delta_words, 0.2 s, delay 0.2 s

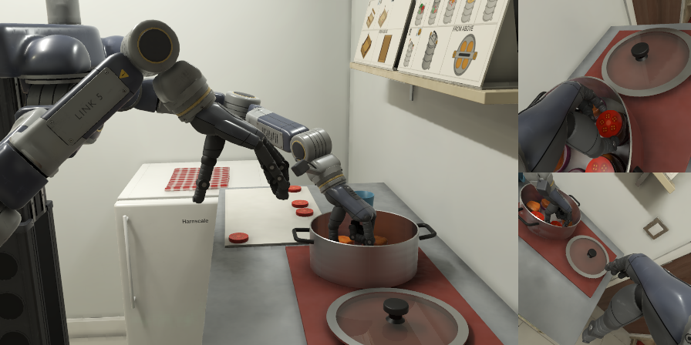R -34 219 738, 0 100 0, 98 0 22, 96, tips 15 -12 123, 21 106 124, 4 106 125, -13 107 122, -28 104 102. L 175 428 987, -9 98 -15, -86 0 52, 28, tips 15 -17 124, 15 -76 125, 6 -44 69, -10 -41 61, -22 -40 55. Base. Camera 490, -1 25 97, 100 2 0

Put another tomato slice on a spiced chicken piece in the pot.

R right 0t500500500 L down 3 tipaway 0 open 5t500504500i500495500m500500500r500500501l500500500 B500500500
